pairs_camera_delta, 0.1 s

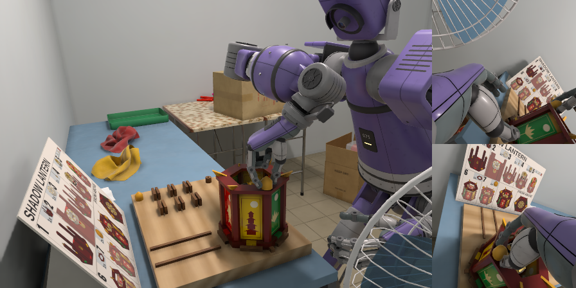R 106 77 667, 5 95 32, -98 -1 19, 5, tips 4 33 125, 25 61 125, 7 45 70, -10 43 61. L 248 168 625, -82 -7 56, 54 -40 74, 70, tips 15 -4 124, 21 -89 126, 4 -89 125, -12 -90 122. Base. Camera 486, -5 -95 -32

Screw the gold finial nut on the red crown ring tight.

R: position x=+1 y=+0 z=+0 rotation rx=+0.0 ry=+0.0 rz=-0.1 grip=-5 thumb thumb_x=+11 thumb_y=+7 thumb_z=-3 index index_x=-7 index_y=-7 index_z=-3 ring ring_x=+0 ring_y=+0 ring_z=+0 | L: position x=+0 y=+0 z=+0 grip=-1 thumb thumb_x=+0 thumb_y=+0 thumb_z=+0 index index_x=+0 index_y=+1 index_z=+0 middle middle_x=+0 middle_y=+0 middle_z=+0 ring ring_x=+0 ring_y=+0 ring_z=+0
